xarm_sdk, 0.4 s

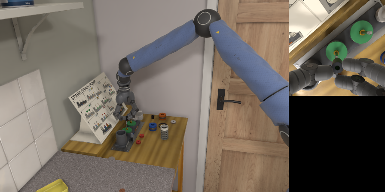R 661 -839 127, 0 0 -100, -92 -40 0, 7, tips 0 -17 159, 15 17 160, -15 7 159. Base. Camera 701 365 795, -11 -91 -40, -99 14 -4
arm.set_servo_cartesian([661.0, -839.2, 127.4, -180.0, 0.3, -66.4])
arm.set_gripper_position(36)
arm.move_thumb(0.0, -16.9, 158.8)
arm.move_index(15.2, 17.0, 160.2)
arm.move_middle(-15.2, 7.3, 159.4)
base.move(0.0, 0.0, 0.0)

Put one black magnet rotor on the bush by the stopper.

arm.set_servo_cartesian([662.4, -839.2, 125.2, -179.6, 0.0, -66.4])
arm.set_gripper_position(0)
arm.move_thumb(0.0, -14.4, 157.6)
arm.move_index(15.2, 13.6, 159.2)
arm.move_middle(-15.2, 7.2, 159.4)
